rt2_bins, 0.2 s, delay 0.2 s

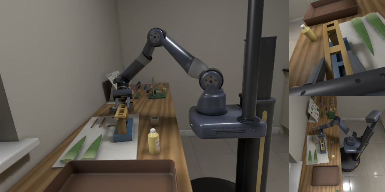R 538 30 958, -11 81 -57, 99 13 0, 51. Base. Camera 311 913 1233, 11 -97 -24, -99 -10 -8

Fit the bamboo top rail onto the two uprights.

0 128 128 124 128 128 128 163 128 128 128
